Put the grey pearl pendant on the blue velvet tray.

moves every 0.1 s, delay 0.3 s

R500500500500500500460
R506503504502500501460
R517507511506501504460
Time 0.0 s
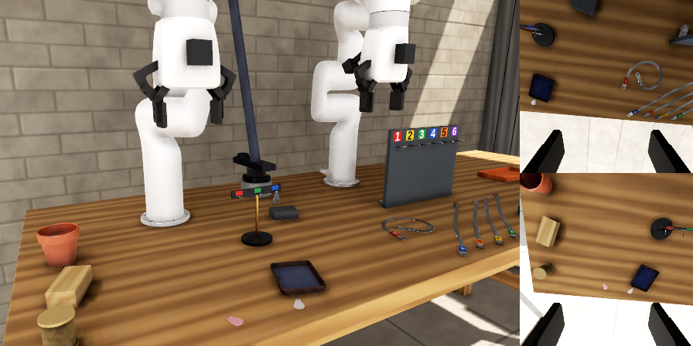C513 R470517403500600500582500557089e454452508 L562514446500600500582500557089e573449552

R528512518511501506460
R534516523513501508460
R536520525515502508460
R538521526516502508500
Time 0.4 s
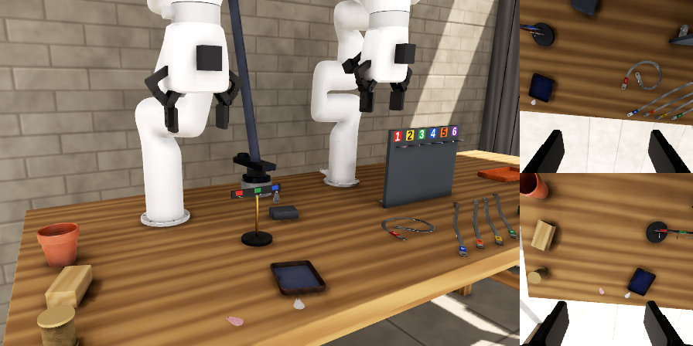C513 R474519406496600505583500556077e454452507 L562514446500600500582500557089e573449552

R535522524516502508500e497492460
R534521524514501508500e515499469
R533521523513501508500e534508480
R533524525515502508500e549516486
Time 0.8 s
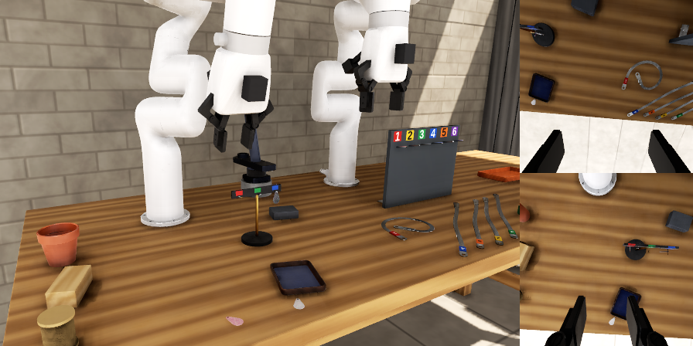C513 R488527416485595526584499553042e452448496 L562514446500600500582500557089e573449552

R533529526516502508500e561527493
R531532527516502508500e567538497
R528535526516501508500e563545499
R521534523514502507500e553545498
